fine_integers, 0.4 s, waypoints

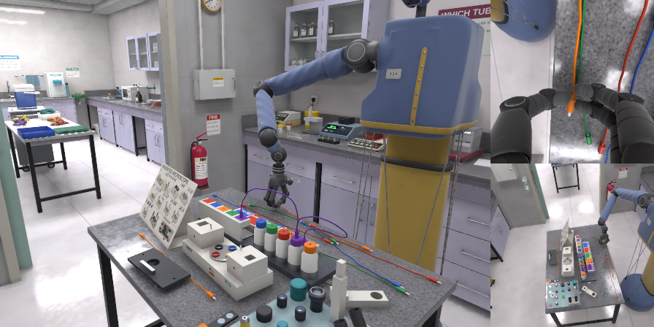R 397 -469 29, 0 0 -100, 100 -8 0, 4, tips 0 -13 158, 15 11 159, -15 14 160. Base. Camera 1671 472 690, -71 -65 -27, -67 74 -1
39730,-46906,2850,23065,21267,19,365,0,-1340,15829,1517,1145,15912,-1517,1405,16021,0,0,0

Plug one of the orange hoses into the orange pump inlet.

40807,-46605,4350,23685,20925,390,0,0,-694,15424,1517,825,15794,-1517,811,15756,-2,6,-1
